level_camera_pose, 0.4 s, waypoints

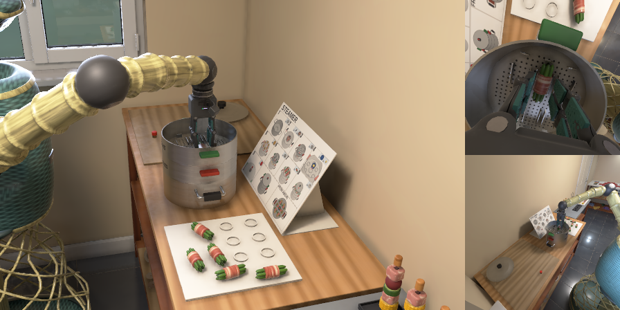R -76 709 1499, 0 100 1, -96 0 -28, 37. Base. Camera 927, 1 45 89, 100 -3 0
R481677625500600501404500472037 B500500500

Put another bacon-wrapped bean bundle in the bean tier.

R482664609500600501408501460051
